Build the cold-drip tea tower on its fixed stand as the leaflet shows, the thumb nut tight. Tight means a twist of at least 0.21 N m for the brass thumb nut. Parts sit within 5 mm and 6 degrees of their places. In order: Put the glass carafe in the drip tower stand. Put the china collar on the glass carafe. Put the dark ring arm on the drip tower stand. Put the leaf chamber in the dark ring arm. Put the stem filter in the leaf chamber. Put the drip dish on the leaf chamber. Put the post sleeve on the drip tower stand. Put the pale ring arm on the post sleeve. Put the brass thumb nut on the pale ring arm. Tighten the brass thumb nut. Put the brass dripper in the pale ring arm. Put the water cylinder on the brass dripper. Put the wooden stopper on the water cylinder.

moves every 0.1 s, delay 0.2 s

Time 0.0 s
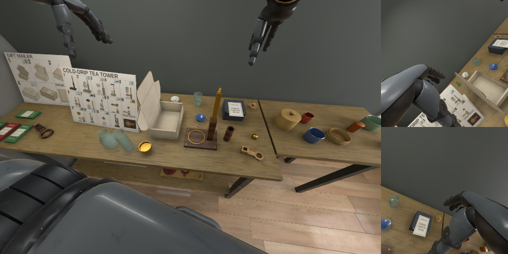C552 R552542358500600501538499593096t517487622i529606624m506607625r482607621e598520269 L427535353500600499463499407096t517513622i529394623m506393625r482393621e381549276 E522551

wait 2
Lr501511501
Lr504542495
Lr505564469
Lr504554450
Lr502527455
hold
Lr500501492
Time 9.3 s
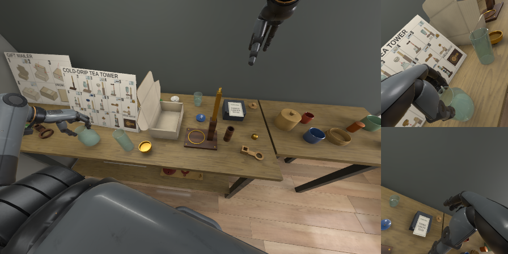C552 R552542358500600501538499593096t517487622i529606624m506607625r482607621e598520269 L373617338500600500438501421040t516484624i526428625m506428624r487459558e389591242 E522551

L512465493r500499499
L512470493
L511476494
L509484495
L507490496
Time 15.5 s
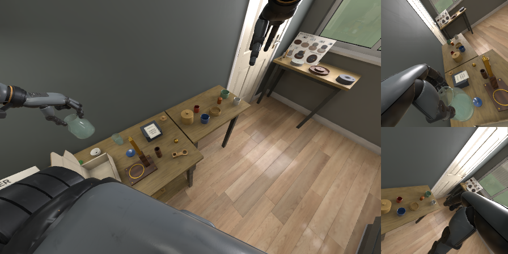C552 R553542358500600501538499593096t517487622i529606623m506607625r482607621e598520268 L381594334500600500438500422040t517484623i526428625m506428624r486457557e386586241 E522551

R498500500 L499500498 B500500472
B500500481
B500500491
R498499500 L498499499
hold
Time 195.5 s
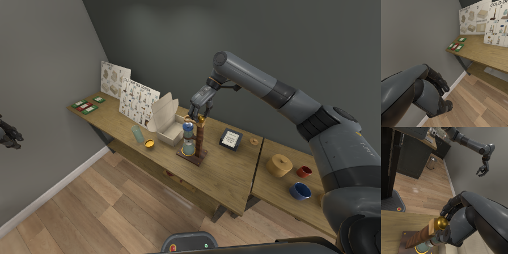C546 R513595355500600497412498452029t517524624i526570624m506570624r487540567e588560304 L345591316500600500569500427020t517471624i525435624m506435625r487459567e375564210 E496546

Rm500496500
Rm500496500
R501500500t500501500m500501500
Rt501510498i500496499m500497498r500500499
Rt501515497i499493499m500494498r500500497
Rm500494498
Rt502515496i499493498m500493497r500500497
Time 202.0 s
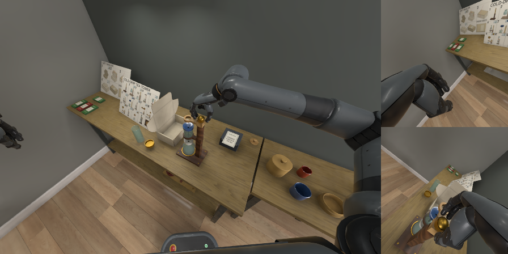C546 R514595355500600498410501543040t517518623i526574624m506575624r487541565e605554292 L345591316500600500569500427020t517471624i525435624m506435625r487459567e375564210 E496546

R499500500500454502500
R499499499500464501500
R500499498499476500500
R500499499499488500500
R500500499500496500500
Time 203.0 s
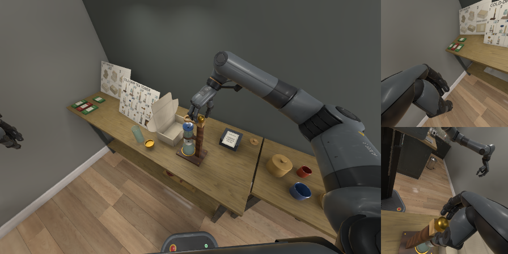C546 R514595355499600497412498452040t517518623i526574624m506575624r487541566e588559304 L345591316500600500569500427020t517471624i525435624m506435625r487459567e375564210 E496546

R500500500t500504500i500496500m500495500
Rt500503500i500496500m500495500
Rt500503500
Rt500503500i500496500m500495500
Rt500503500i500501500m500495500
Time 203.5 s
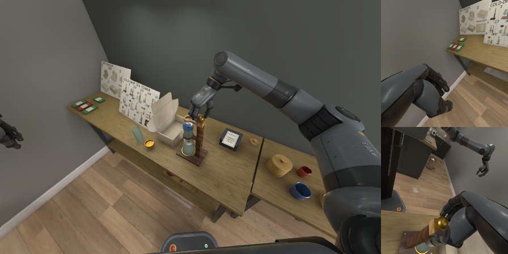C546 R513595355499600497412498452030t517523623i526569624m506568624r487541566e588559304 L345591316500600500569500427020t517471624i525435624m506435625r487459567e375564210 E496546

Rt500504499i500498499m500498499
Rt501515496i499493498m500494497r500500498
Rt502520495i499490498m500492496r500500497
hold
Rt502519495i499490498m500491497r500500497
R500500500500502500500m500490497r500500497
R500500500500504500500e505495498
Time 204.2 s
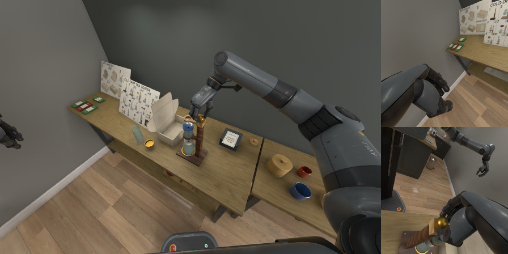C546 R513595355499600497412498452024t517526623i525568624m506565624r487541564e588559304 L345591316500600500569500427020t517471624i525435624m506435625r487459567e375564210 E496546

R500500500500510500500r500500497e509495496
R500500500500516499500
R500500500500523499500
R500500500500528499500r500501498
R500500500500529499500
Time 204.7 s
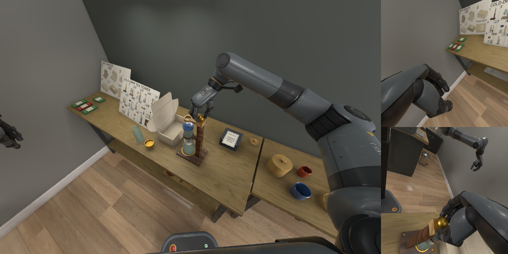C546 R513595355500600497406499466023t517526623i525567624m506564624r487541560e592557302 L345590316500600500569500427020t517471624i525435624m506435625r487459567e375564210 E496546

R500500501500529500500
R499500501500529500500t503520494i499490497m500491496r500501498
R499500501500530499500
R499500501500530499500t503523493i499489497m500490496
R499500501500530499500
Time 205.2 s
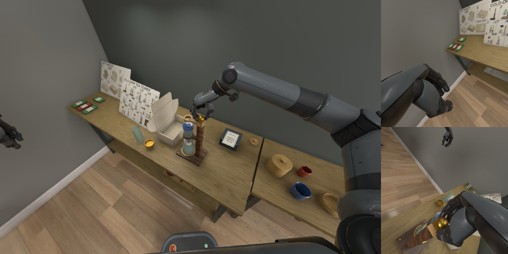C546 R513595355500600497402500520023t516526623i525567624m506564624r487542557e602555295 L345590316500600500569500427020t517471624i525435624m506435625r487459567e374564210 E496546

R499500501499530499500t504526492i499489497m500490496
R500500502499530499500t506529490i499488497m500488495
R500500502500530499500e499497501
R500500502500530499500t508529490
R500500502500530499500
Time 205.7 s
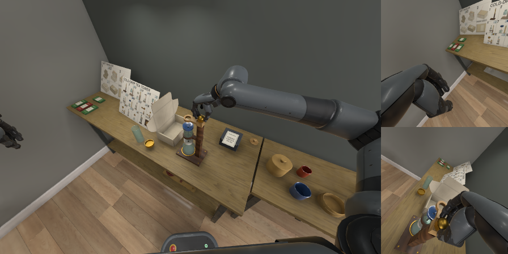C546 R513595355500600497428502569023t514525623i525565624m506564624r486543556e606553291 L345590316500600500569500427020t517471624i525435624m506435625r487459567e374564210 E496546

R500500502500530498500
R500500502499531498500
R501501502499531498500t510530489
R501501503500531498500
R502501503500530498500t512530490i499491497m500486494e479500516
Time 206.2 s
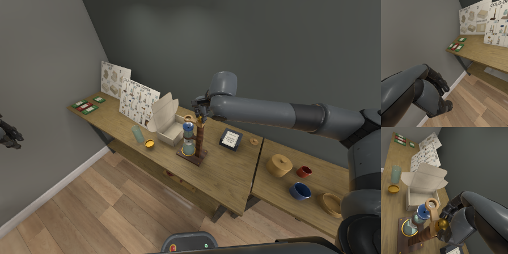C546 R513595355499600497476502597023t512525623i525564624m506565624r486543556e603554295 L345591316500600500569500427020t517471624i525435624m506435625r487459567e375564210 E496546

R502501502499523498500
R501500502499516499500t514530490
R499500502499512499500t514530489i499489496m500488495
R499500502499511499500
R498500502499511499500 L498501500
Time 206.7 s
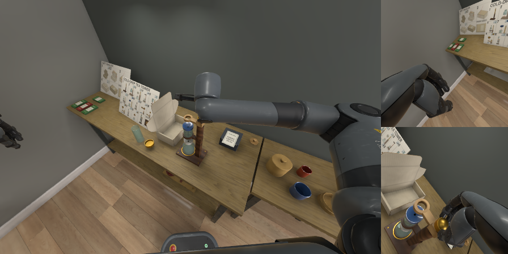C546 R513595356499600498520502598022t512525623i525565624m506563624r486543556e594554301 L345590316500600500569500427020t517471624i525435624m506435625r487459567e374564211 E496546

R498500502500511499500 L498501500
R499501502500509499500
R499501502499508499500
R500500502499508499500
R500500502499508499500
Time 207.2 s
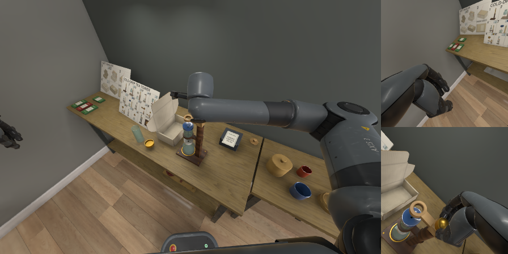C546 R513595356499600498537502593023t517525623i525565624m506564624r486543556e590555304 L345590316500600500569500427020t517471624i525435624m506435625r487459567e374564210 E496546

R500501502499508499500e493495504 L500501502
R501501502499508500500
hold
Rt503528490i499492497m500486494
L501499500
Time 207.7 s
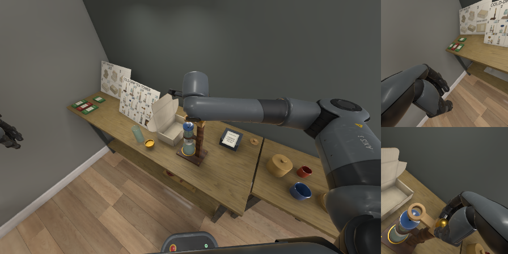C546 R513595356499600498549502587021t522526623i525563623m506565624r486543556e588554305 L345591316500600500569500427020t517471624i525435624m506435625r487459567e375564210 E496546

hold
Rt501522493i499494498m500489496
R503500500500500499500t500508499i500498500m500496499
R504501499500497499500t500499500i500501500m500501500
R505501498499491500500t500499500i500501500e510496495
R505501498499483500500t500499500i500502500m500502500e518494490
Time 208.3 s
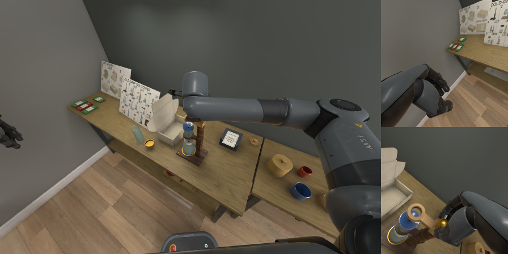C546 R513595356499600498548502587023t522525624i525564624m506565624r486543556e588554305 L345590316500600500569500427020t517471624i525435624m506435625r487459567e375564210 E496546

R505501498499470501500t500499500i500502500m500503500
R504501498499458501500t499496499i501506500m500507500r500499502
R502501499500453501500t496495499i501509500m500507500r500499505
R501500499500452502500t495495500i501510500m500506500r500497506
R501500499500452502500t496498500i500505500r500498506e522492480
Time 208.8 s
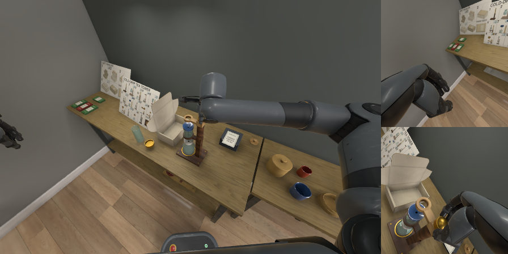C546 R514595355500600497497503600032t522521623i526569624m506570624r487542557e598553298 L345590316500600500569500427020t517471624i525435624m506435625r487459567e375564210 E496546

R500500500500452502500t498500501i500501501r500499505 L499501499
R500499501500452502500r500500504
R500500500500452502500t499501500
R500499501500452502500i500499500
R501499500500452502500r500500501
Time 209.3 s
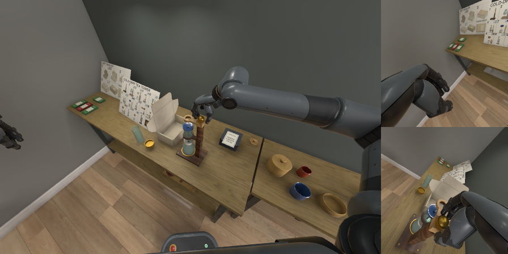C546 R514596355501600497419502559041t518518624i526576625m506575624r487540565e607550290 L345591316500600500569500427020t517471624i525435624m506435625r487459567e375564210 E496546

R500499499500452502500
R500500499500454502500 L500500501
R499499499499464502500
R499499499499475501500
R500500499500487501500
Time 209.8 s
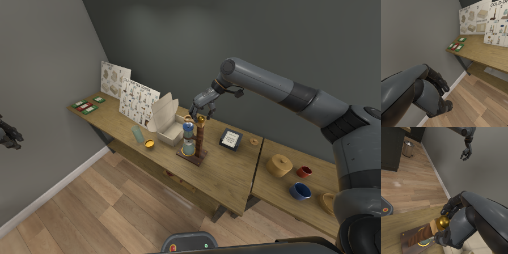C546 R515596355500600498403499477040t517519623i526575625m506575624r487540567e598555298 L345591316500600500569500427020t517471624i525435624m506435625r487459567e375564210 E496546

R501500499500496500500
hold
hold
R499500501t500502500i500497500m500498500
R497500501t500504500i500495500m500495500
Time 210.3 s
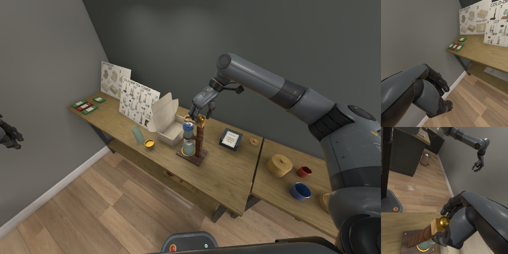C546 R515596355500600498408499461040t517519623i526575625m506575624r487540567e592556302 L345591316500600500569500427020t517471624i525435624m506435625r487459567e375564210 E496546

R497500501500501500500
R498500500500504500500t500504500i500495500m500496500
R499499500500510500500t500503500i500495500m500496500e506495497
R499500500500516500500t500503500i500495500m500496500
R499500500500522500500t500503500i500499500m500496500
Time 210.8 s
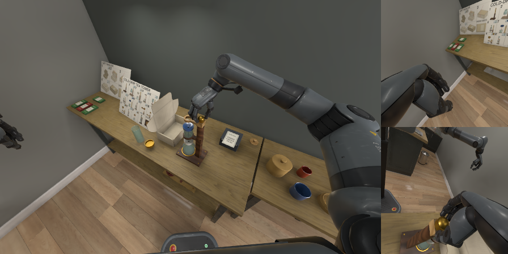C546 R514596355500600497406499466030t517523623i526569625m506570624r487540567e592557302 L345591316500600500569500427020t517471624i525435624m506435625r487459567e375564210 E496546

R500500500500527499500t500499500m500496500
R500500500500528499500m500496500
R500500500500528500500t501502500i500498500m500501500
R500500500500528500500t502514497i499493498m500497498r500501499e515489488
R500500499500528499500t503525493i499488497m500491496r500500497
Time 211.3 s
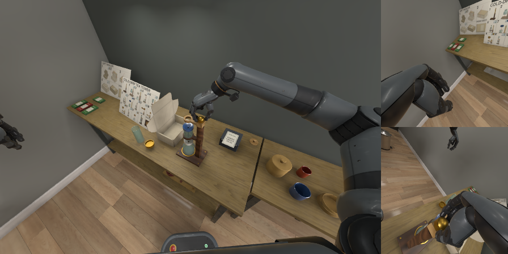C546 R513596355500600497401500511028t516522624i525568625m506564625r487540567e600554296 L345591316500600500569500427020t517471624i525435624m506435625r487459567e375564210 E496546

R499499500500528499500t503531489i499485495m500487494
R499499500500528500500t505529490i499485495m500488495r500500497
R499499499500528500500t507529490i499484495m500489496r500500497
R499499500500529499500r500500497
R498499500500529499500t511529490r500500497
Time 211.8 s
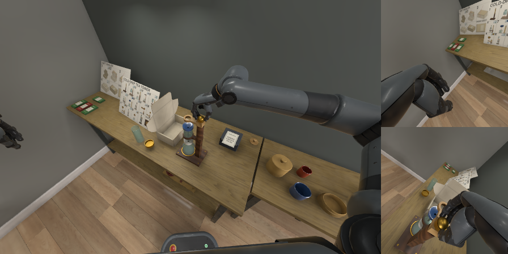C546 R513596355499600497421501561021t511527622i525566624m506563623r487540563e606549291 L345591316500600500569500427020t517471624i525435624m506435625r487459567e374564210 E496546

R499499500500529499500t514529490r500500497
R497499498499529499500
R495499497499528499500t514527491i499484495m500494498r500501498 L498500498
R492499497500528499500
R491499497500528498500t515525491i498483494m500501500r500501498e481502517 L496502498
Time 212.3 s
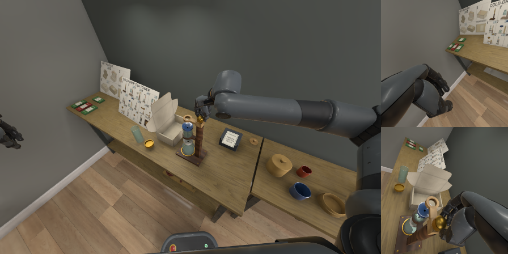C546 R514596356499600497464502593014t510530622i525565624m506555621r487540559e604550292 L344590316500600500569500427020t517471624i525435624m506435625r487459567e374564210 E496546

R490499498499528498500t510527491i498482495m500494498r500501499e478499518
R490499498499527499500 L495502499
R488498498500520499500 L496502499
R489498499500513499500t513524491i498481494m500495498r500501499
R489498499499510499500
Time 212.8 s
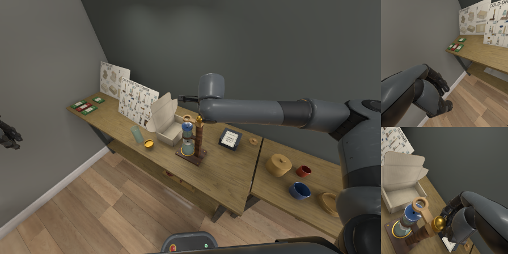C546 R514596356499600498515502599004t505537620i525563625m506551620r487542557e596551299 L344590316499600500569500427020t517471624i525435624m506435625r487459567e373564210 E496546

R489499499499509499500
R489499499499509499500t515525491i498482494m500494498
R489498499499510500500
R489499499499513500500
R489499499499515499500
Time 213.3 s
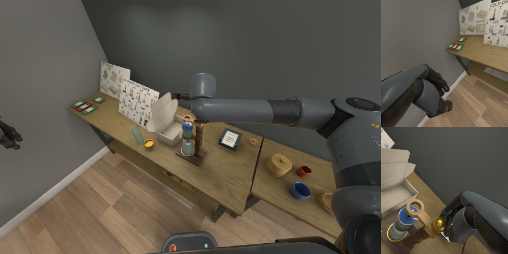C546 R514596356500600498535502594002t503538620i525561625m506551621r486543556e591552302 L344590316499600500569500427020t517471624i525435624m506435625r487459567e373564210 E496546

R488499499499510499500 L496503501
hold
hold
R489499499499500500500
Rt517523492i498481493m500491496
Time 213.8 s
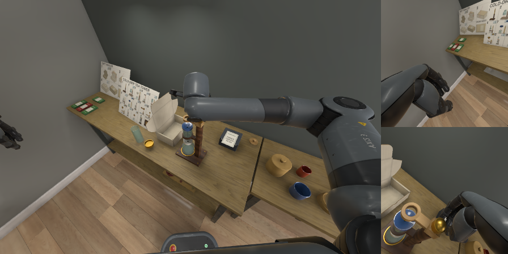C546 R514596356500600498550502586000t502540619i525560625m506552622r486543556e587553305 L344590316499600500569500427020t517471624i525435624m506435625r487459567e373564210 E496546

R488499499t515523492
R487499498499498500500t513514496i499489496m500498499r500499502
R485499497499495500500t514494503i500504499m500512502r500499505
R484499496499489501500t512479504i501513499m500516501r500498509
R483498496500481501500t513475504i501514499m500517501r500499508e507495497
R483498497500469501500t515474504i501513499m500514501e516494491
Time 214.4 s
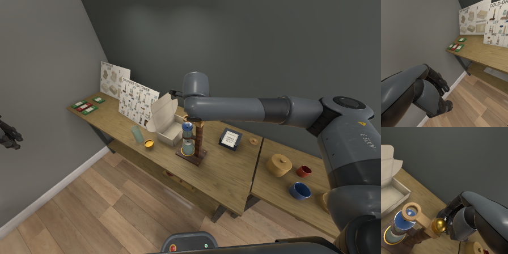C546 R514595356500600498548502587000t502543619i525562625m506555623r487542558e586553305 L344590316499600500569500427020t517471624i525435624m506435625r487459567e373564210 E496546

R492500500499459501500t513486500m500508500r500500503e528496483
R501501500499454502500t505497501i500501500e533496478 L501500501
R507500499500453502500t501503500m500501500 L506497502
R507499499500452502500t497505500m500499500
R503500500500453502500t498503500i500499500 L501500501
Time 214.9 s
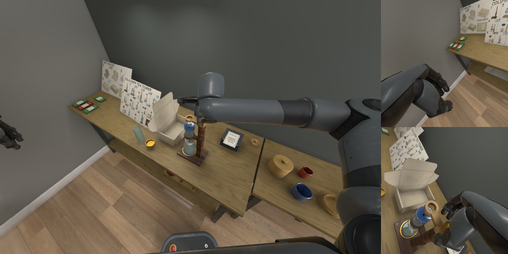C546 R511595355500600497488503599046t519514623i526577624m506576624r487541567e600550298 L345591316500600500569500427020t517471624i525435624m506435625r487459567e376564210 E496546

R499499501500454502500i500499500 L497502501
R498500501500454502500 L497502500
R499500501500454503500 L499500498
R501500500500453503500
R501499501500452502500t499502500
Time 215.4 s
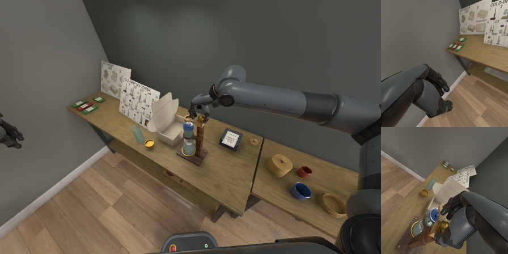C546 R511595354501600497415502553040t517518624i526575624m506575624r487541567e606549292 L345591316500600500569500427020t517471624i525435624m506435625r487459567e375564211 E496546

R499499501500453502500
R498499500499462501500e474505518
R498499499499474501500 L498501500
R499499498500486501500t500503499
R499499498500495500500t499504499
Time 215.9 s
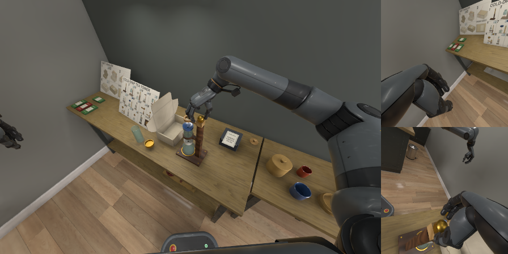C546 R511595354500600498404499473042t517517624i526575624m506575624r487541567e594554301 L345590316500600500569500428020t517471624i525435624m506435625r487459567e375564210 E496546

Rt499505499 L500499499
Rt499506499
R499499500t500503500i500498500m500498500
R500499500t500501500i500496500m500495500
R501499500i500496500
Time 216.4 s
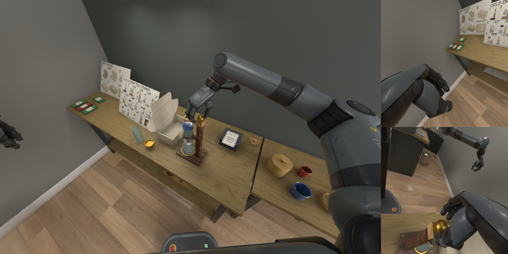C546 R511595354500600498408499461042t517516623i526575624m506575624r487541567e591554303 L344590316500600500569500427020t517471624i525435624m506435625r487459567e374564210 E496546

R502499501499501500500i500496500m500495500 L501500500
R503500502500503500500t500501500i500496500m500495500
R503500501500509500500i500496500m500495500
R503500501500516500500i500496500m500495500
R502499501500521500500i500496500m500495500
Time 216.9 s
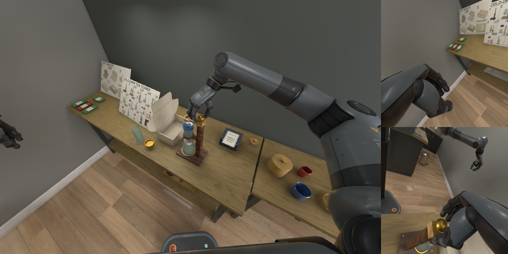C546 R512595355500600498407499463036t517517623i526569624m506568624r487541567e592554303 L345590316500600500569500428020t517471624i525435624m506435625r487459567e375564210 E496546

R501500500500526499500i500496500m500495500
R501500500500528499500i500501500m500495500
R501500500500528499500t500504500i500499500m500499500e517489487
R501500500500528499500t501513499i500495499m500496498r500500498
R501500499500528500500t502523495i499489497m500491495r500500497
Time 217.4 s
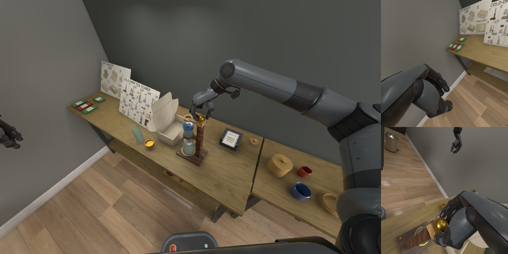C546 R513595355500600497400500505030t517517624i525565625m506562625r487541567e600552297 L345590316500600500569500427020t517471624i525435624m506435625r487459567e375564210 E496546

R501501499500528500500t503529491i499485495m500487493 L500500500
R500500500500528499500r500500497
R499500499500528499500t506528491i499484495m500484493r500500497
R499500499500529499500
R499500499500529499500t510527492r500500497
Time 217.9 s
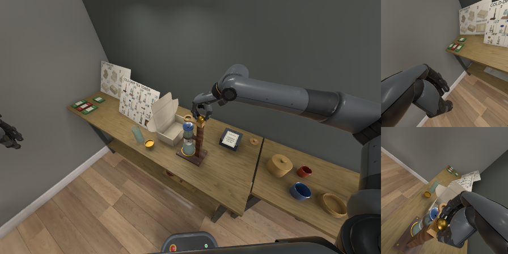C546 R513595355500600497417501556022t513524623i525564624m506561624r487541564e606548291 L345591316500600500569500427020t517471624i525435624m506435625r487459567e374564210 E496546

R499500499500528499500t513528492r500500497
R498500498499521499500
R496500496499514499500t515528491i499485494m500490495r500501497 L499500498
R495500496500511499500e495499505
R494500496500510499500e495497505 L497501497
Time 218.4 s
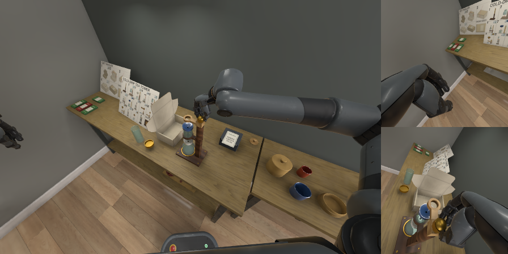C546 R513595356499600497453502588017t509526622i525563624m506556623r487541559e605548291 L345590316500600500569500427020t517471624i525435624m506435625r487459567e374564210 E496546

R493499495500509499500t516526491i499483494m500495498r500501499e493499506
R491499496499510500500m500498500
R490499496499516499500
R490499496500522499500t508524492i499485495m500496498
R489499497500520499500
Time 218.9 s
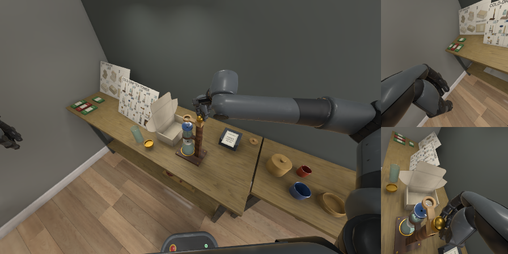C546 R514595356499600497472502596013t511528622i525563624m506551621r487542557e602548293 L344590315500600500569500427020t517471624i525435624m506435625r487459567e373564210 E496546

R489499497500514499500 L496502499
R490499497500510500500
R490499497499509500500
R490499497499509499500
R489499497499510499500 L496502500
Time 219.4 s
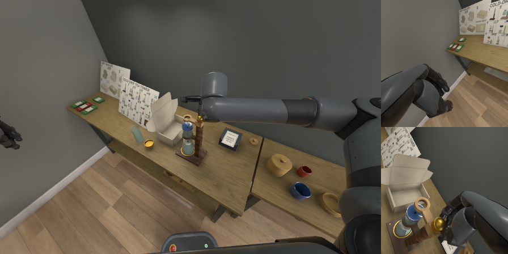C546 R514595356499600498504502600011t506530621i525562624m506552621r486542557e597549298 L344590315499600500569500427020t517471624i525435624m506435625r487459567e373564210 E496546

R489499498500516500500
R489499498500523499500
R489498499499524499500e476498515
R489498499499520499500t514523493i498482495m500490496
R488498499500512499500
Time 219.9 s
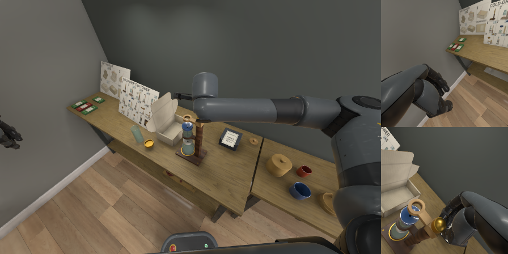C546 R514595356499600498532502595007t504533620i525561624m506552621r486542557e591550302 L344590316499600500569501427020t517471624i525435624m506435625r487459567e373564210 E496546

hold
hold
hold
R486499498499498500500
R484499497499495500500t515514497i499490496m500497498r500500501
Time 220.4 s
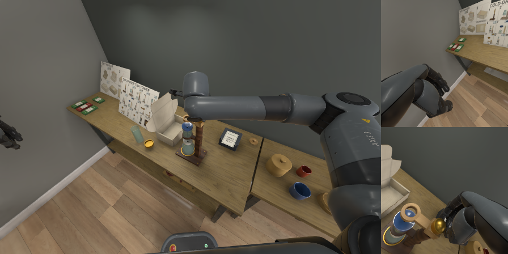C546 R514595356500600498551502586004t502535620i525559625m506551622r486542557e586550305 L344590316499600500569501427020t517471624i525435624m506435625r487459567e373564210 E496546

R482499496499489501500t512499501i500503499m500511501r500499505
R481499495499481501500t510487503i501513499m500516501
R482499497499469502500t509483503i501513499m500521502r500497507
R486499499499458502500t510485503i501511499m500519501r500499506
R494500499500453501500t509491501i501505500m500511499e531496479
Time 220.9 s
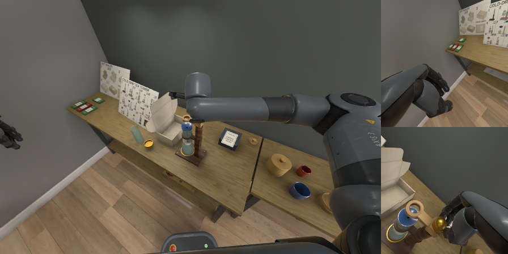C546 R512595355500600498537502593016t505531621i525567625m506561623r487541561e588550304 L344590316499600500569501427020t517471624i525435624m506435625r487459567e373564210 E496546

R503500499501452502500t505497501i500501500m500504500e529493477 L503499501e500499499
R507500499500453502500t503501500m500498500 L506497502
R506499500500453502500t500502500m500495500
R502499501500453502500i500499500
R499500501500454502500m500498500
